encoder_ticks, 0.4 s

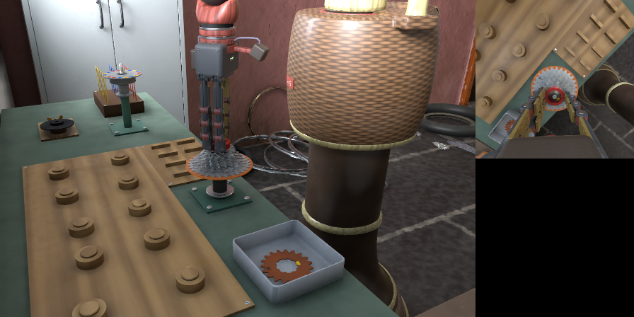R joints -39 26 41 87 -1 26 70, 452 345 132, 0 0 -100, -50 -86 0, 42. Torso joints 393. Camera 554 1088 421, -17 -90 -41, -98 18 0
1599,2349,2511,3038,2042,2338,2846,42,393

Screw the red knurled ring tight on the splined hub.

1600,2349,2512,3036,2047,2342,3479,32,393
